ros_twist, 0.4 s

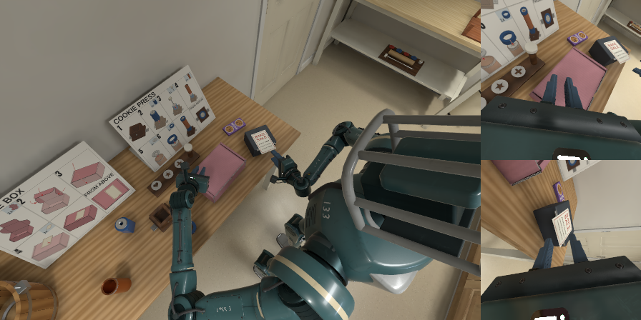R 378 -162 106, 86 -33 -38, 35 -14 93, 32. L 538 125 162, 43 -67 -60, -84 -55 1, 16. Base. Camera 191 314 1002, 28 -35 -89, -72 -69 5

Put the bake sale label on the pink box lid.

right_twist: {linear: {x: 0.047, y: -0.026, z: -0.049}, angular: {x: -0.16, y: -0.40, z: 0.00}}
right_gripper: {position: 0.032}
left_twist: {linear: {x: 0.000, y: 0.000, z: 0.000}, angular: {x: 0.00, y: 0.00, z: 0.00}}
left_gripper: {position: 0.016}
cmd_vel: {linear: {x: 0.000, y: 0.000}, angular: {z: 0.000}}
